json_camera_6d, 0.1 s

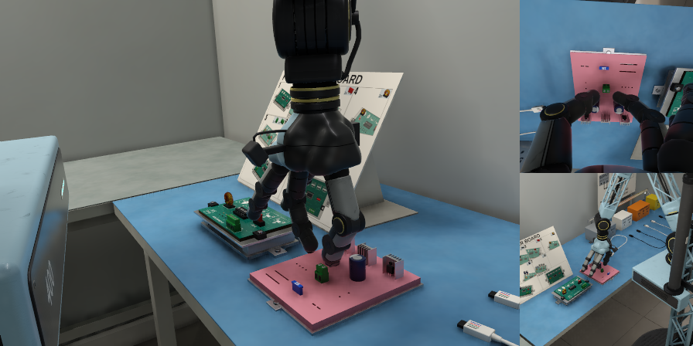R 79 91 584, 7 96 27, -49 -20 85, 21, tips 0 -23 176, 30 124 157, 0 21 178, -30 124 157. Camera 1098, -7 -96 -27
{"arm": {"position": [0.079, 0.091, 0.584], "rotation": [-0.867, 0.190, -0.460, -0.493, -0.203, 0.846], "gripper": 0.021, "thumb": [0.000, -0.023, 0.176], "index": [0.030, 0.124, 0.157], "middle": [0.000, 0.021, 0.178], "ring": [-0.030, 0.124, 0.157]}}

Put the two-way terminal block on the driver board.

{"arm": {"position": [0.080, 0.099, 0.587], "rotation": [-0.867, 0.190, -0.460, -0.493, -0.203, 0.846], "gripper": 0.021, "thumb": [0.000, -0.023, 0.176], "index": [0.030, 0.124, 0.158], "middle": [0.000, 0.021, 0.178], "ring": [-0.030, 0.124, 0.156]}}
